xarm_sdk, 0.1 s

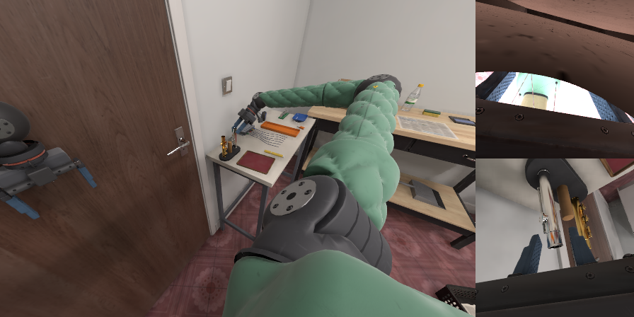R 577 -764 136, 36 61 -70, -87 50 0, 42. L 639 -53 221, 0 0 -100, 0 -100 0, 110. Camera 109 -79 555, 44 -66 -60, -83 -56 0
right.set_servo_cartesian([577.1, -764.1, 136.0, -179.7, 45.4, -119.7])
right.set_gripper_position(324)
left.set_servo_cartesian([639.0, -53.2, 220.5, -179.9, 0.1, 0.0])
left.set_gripper_position(850)

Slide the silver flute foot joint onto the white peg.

right.set_servo_cartesian([572.4, -773.2, 147.3, -179.7, 45.3, -119.8])
